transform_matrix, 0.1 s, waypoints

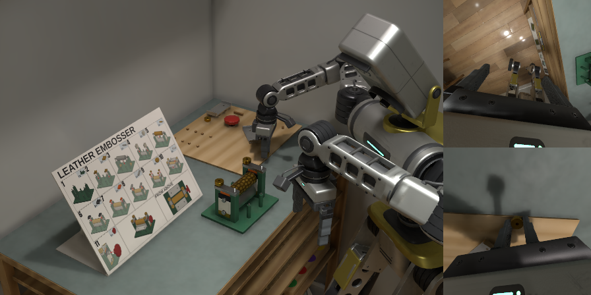R 191 -496 26, 0 0 -100, 58 81 0, 25. L 369 165 263, 0 0 -100, 0 -100 0, 110. Base. Camera 862 1045 1045, -27 -81 -51, -95 32 -1
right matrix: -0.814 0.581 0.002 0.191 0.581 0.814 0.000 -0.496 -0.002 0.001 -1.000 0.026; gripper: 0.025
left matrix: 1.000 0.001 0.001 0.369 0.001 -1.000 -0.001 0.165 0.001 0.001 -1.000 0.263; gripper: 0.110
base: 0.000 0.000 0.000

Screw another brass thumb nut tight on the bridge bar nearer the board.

right matrix: -0.814 0.581 -0.003 0.192 0.581 0.814 0.001 -0.491 0.003 -0.001 -1.000 0.041; gripper: 0.000
left matrix: 1.000 0.002 0.001 0.369 0.002 -1.000 -0.001 0.165 0.001 0.001 -1.000 0.264
